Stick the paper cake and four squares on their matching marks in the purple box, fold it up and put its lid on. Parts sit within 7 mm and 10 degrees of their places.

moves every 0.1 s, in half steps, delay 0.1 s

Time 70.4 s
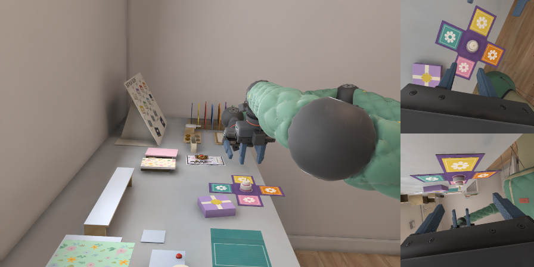C516 R542604554515539409598508519103e655559633 L540597522498596528599499513043e547535380

R496516501488530486500 L508554554505520503500e485554559
R497510500489524488500 L503538537504514502500e490540543
R499506498493514492500 L503518516501508502500e494528527
L501502502e496516514
hold
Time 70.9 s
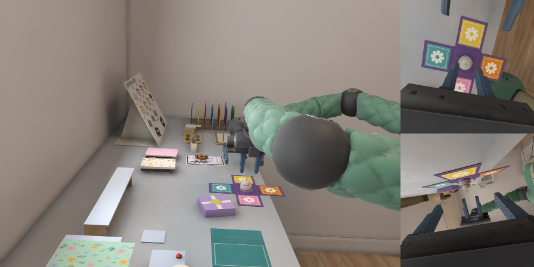C516 R540608554501531405600500501110e661562636 L541607531500595530600500501035e545542388

hold
L502498499
hold
L500498497
R502496496 L500498494
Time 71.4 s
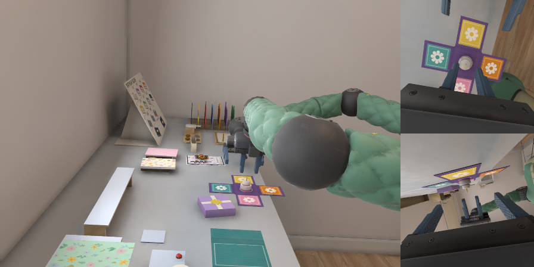C516 R541608554501531405600500501110e661562636 L541607531500595530600500501035e545542388

hold
L502496496
hold
hold
L501510502
L500524506
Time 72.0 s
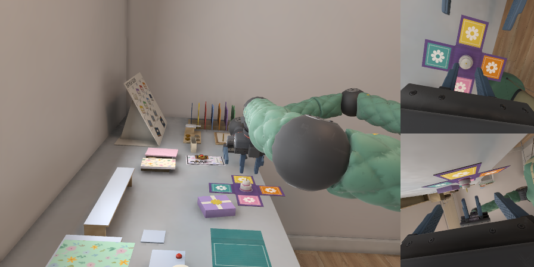C516 R541608554501531405600500502110e660562636 L541607531499595530600500501035e545542388

L498534507
L498534507503500500497
L501530507e496526520
L504524507500500500497
L504510505
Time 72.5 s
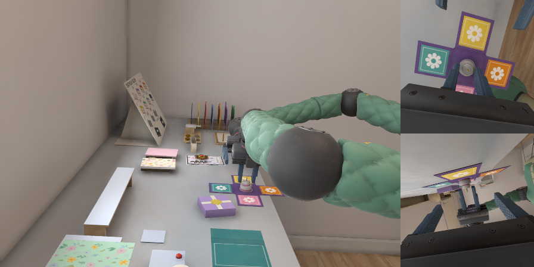C516 R540608554501531405600500502110e661562636 L540617533500595531600500501030e544548391

hold
L500496497
L500496497500500500497
hold
L502498499500500500497
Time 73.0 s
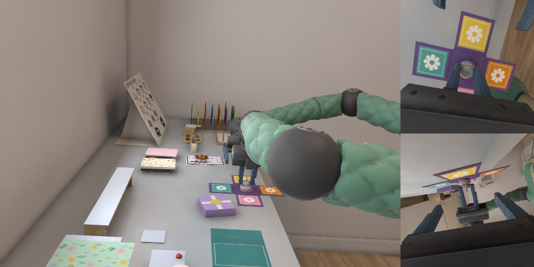C516 R541608554501531405600500502110e661562636 L540617534500595531600500501027e544548391

hold
L503496497501500502497
hold
L500498497500500500497
L502500499
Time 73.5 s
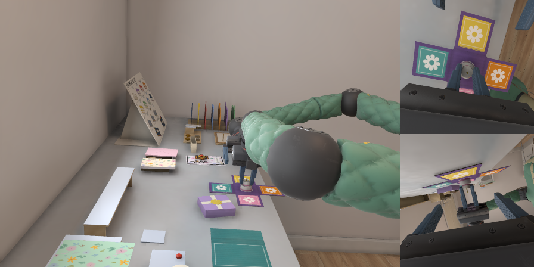C516 R541608554501531405600500501110e661562636 L540617534499595531600500501023e544548391

L502498499
L502492499
L502484496506500500500
L502476493516500500500
R502496493 L502470490527500500500
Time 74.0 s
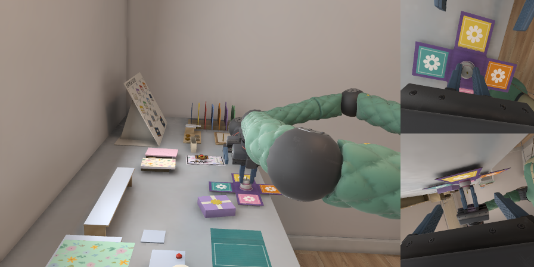C516 R540608554501531405600500502110e660562636 L540616533499594533600500501023e544548390

R501500483 L499462487533500501500e497532442
R501502477 L502462485535500501500e498536438
R503504479 L503462482537500500500e500544433
R503504479 L503466482535500501500
R501502480 L501470483530500501500
